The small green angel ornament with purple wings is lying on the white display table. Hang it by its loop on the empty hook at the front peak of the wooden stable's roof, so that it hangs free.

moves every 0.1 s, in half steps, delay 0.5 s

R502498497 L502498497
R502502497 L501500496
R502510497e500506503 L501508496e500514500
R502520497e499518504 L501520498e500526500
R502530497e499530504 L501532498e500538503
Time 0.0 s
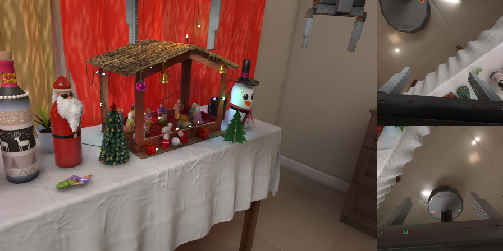C520 R593507437500600500600500495110e618478372 L495507362500600500400500506110e446438308

R502538497e500536503 L501540498e500548500
R502548497e500540503 L502546497e504568495
R502550497e500540500 L502548497e503576492
R502544497e500538503 L501542496e502560497
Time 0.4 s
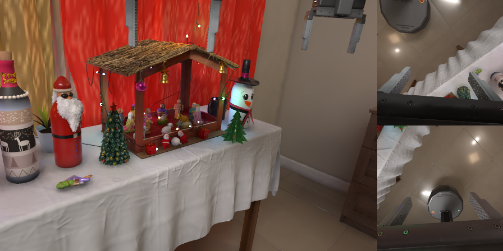C520 R593510436500600500600500495110e618480372 L495510362500600500400500506110e447441308

R502538497e500536503 L501538496e501548498
R502538497e500534503 L502538497e501548498
R502536497e499534504 L502536497e500544500
R502538497e500536503 L501536498e502546501
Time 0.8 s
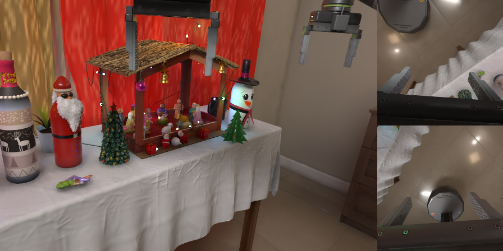C520 R593520437500600500600500495110e618490372 L494520362500600500400500506110e447454307

R501536498e499534504 L501536498e502542501
R502538497e499536504 L502538497e500544500
R502538497e500536503 L502538497e500546500
R502540497e500536503 L502540497e501548498
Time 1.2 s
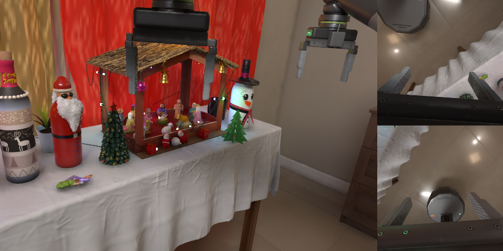C520 R593529436500600500600500495110e618498372 L495529362500600500400500506110e447463307

R502538497e500536503 L502538497e500544500
R502540497e500536503 L500538497e500546500
R502538497e500534503 L500536497e500544500
R502534497e499532504 L502534497e499538502
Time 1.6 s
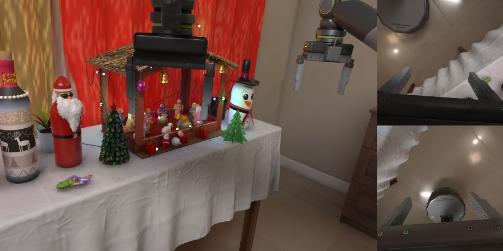C520 R593538436500600500600500495110e618507372 L495538362500600500400500506110e447472307

R501536498e499534504 L502536497e500542503
R501538498e499536504 L501538498e500544500
R502534497e499536504 L501534498e499532504
R502522497e501530506 L502524497e496508509
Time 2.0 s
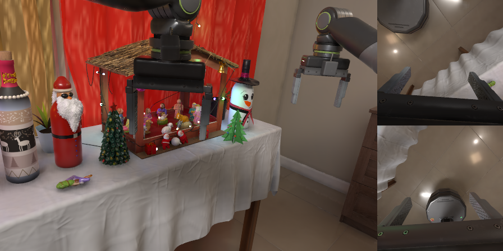C520 R593547436500600500600500495110e618516372 L494547362500600500400500506110e447481307

R502512497e501516506 L501512496e498502506
hold
hold
hold
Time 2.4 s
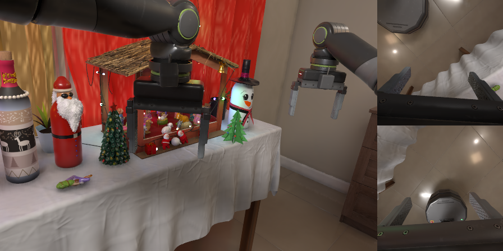C520 R593555436500600500600500495110e618525372 L494555362500600500400500506110e447488307

hold
hold
R516500512 L491504506502490501460
R531500526 L478508516500480503460
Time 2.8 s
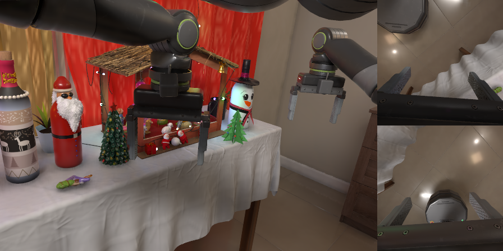C520 R593557436500600500600500495110e618527372 L495557362500600500400500506110e446487308

R544500535 L470510523499472502460
R548500539 L465512526499466502500
R545498536 L461514528500464503500
R537496530 L460514527500464503460
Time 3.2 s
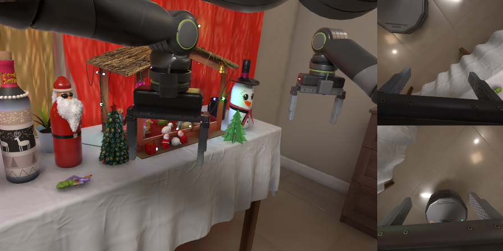C520 R594557438500600500600500495110e619527373 L494557362500600500400500503110e446488308

R529498522 L461512526502464501471
R522498514 L461512526502464501500
R514498505 L459512524503464502500
L459510524503464502500
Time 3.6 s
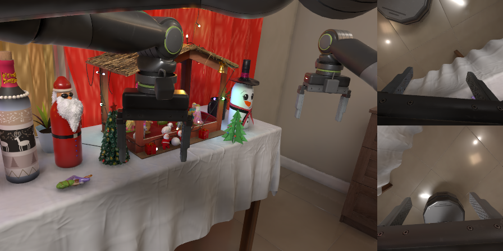C520 R603557446500600499600500495110e626522379 L486560368499600499402499479087e447494308

L459510524502464501500
L462512524500464500500
L462512524502464501500
L460510523502464501500
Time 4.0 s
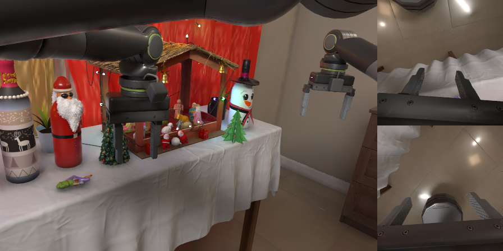C520 R607557450500600499600500495110e630519382 L477564375498600499412498453058e448498309

L462510521502464501500
L462510521502464501500
L462510521502464501500
L462510521502464501500
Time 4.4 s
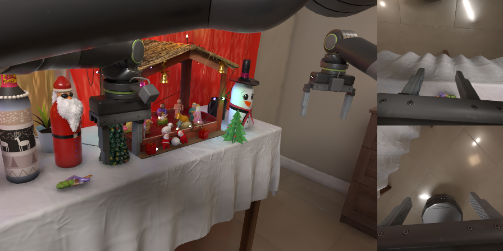C520 R607557450500600500600500495110e630519382 L468567381498600499428498430058e449503310

L462512521502464501500
L462510521502464501500
L463510520502464501500
L464510518502464501500
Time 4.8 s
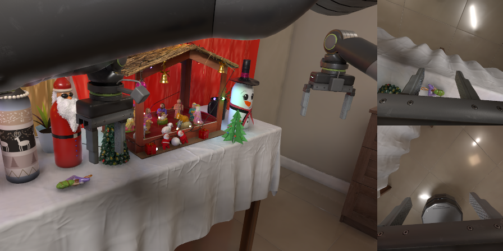C520 R607557450500600500600500495110e630519382 L459569386498600499450499413058e451508313

L466510519502464501500
L466510519502464501500
L465510516502464501500
L466512515502464501500
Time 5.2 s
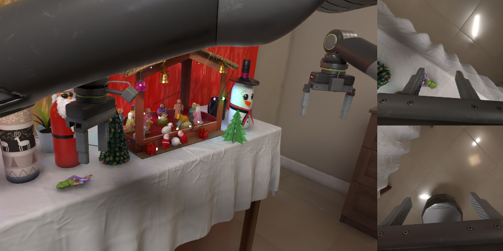C520 R607557450500600500600500495110e630519382 L450572391499600499476499403058e453513318

L469512514502464501500
L469514514502464501500
L472514514500466500500
L473516512500466500500
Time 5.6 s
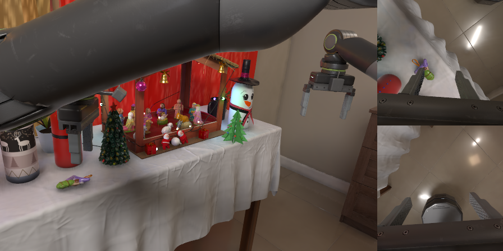C520 R607557450500600500600500495110e630519382 L442575396499600500504500400058e455516323

L477518510502464501500
L478518509502464501500
L482518507500468500500
L486516505500474500500
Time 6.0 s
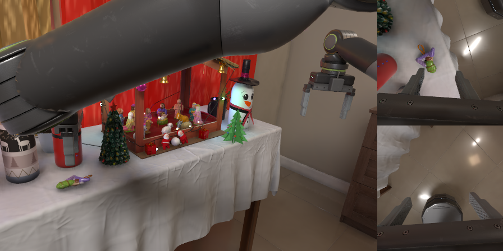C520 R607557450500600500600500495110e630519382 L434579400499600500531500405058e457519329

L493510502500480500500
L497508500500486500500
hold
L500498497502498501500
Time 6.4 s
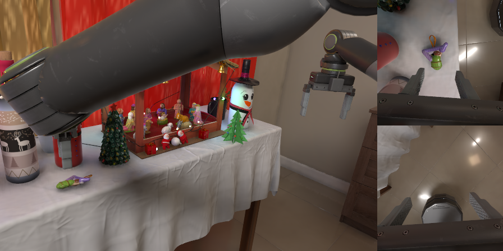C520 R607557450500600500600500495110e630519382 L429584402500600499555499416058e460521335

hold
hold
hold
hold
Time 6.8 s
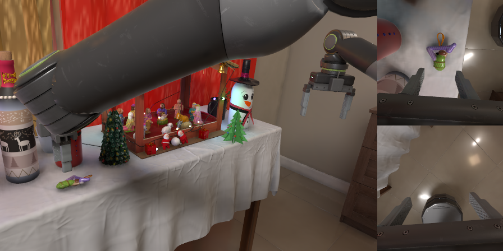C520 R607557450500600500600500495110e630519382 L428586403501600499564499423058e462522338

R504498495 L504496495
L505494494
R504498495
R504498495
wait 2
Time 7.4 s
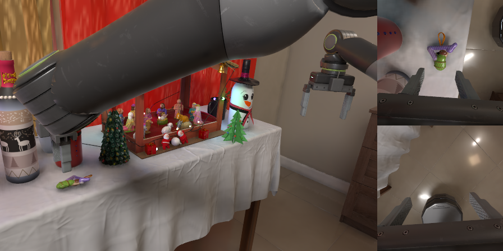C520 R607557450500600500600500495110e630519382 L428586403500600500564500423058e461522338

L501514498500498500500
L500532497500494500500
L500544497500492500500
L501548498502494501500
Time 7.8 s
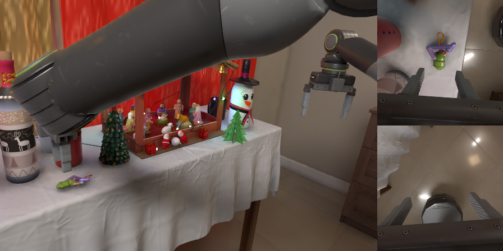C520 R608557450500600500600500495110e630520382 L428585403500600500564500423058e461522337

L501542498502496501500
L502532497
L502520497
L502512497
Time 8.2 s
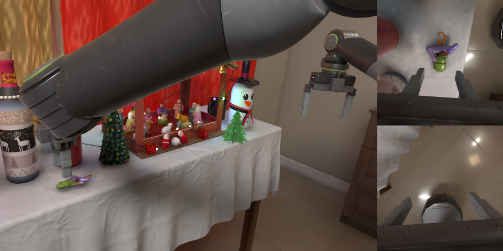C520 R608557450500600500600500495110e630520382 L427592403500600499567499426058e463524340

L502504497
L502500497
hold
L502496497500500500460
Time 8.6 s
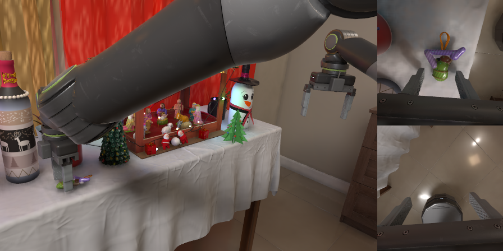C520 R608557450500600500600500495110e630520382 L427600403500600500568500427058e467527343

L502496497500500500460
L502496497500500500460
hold
L502496497502500501468
hold
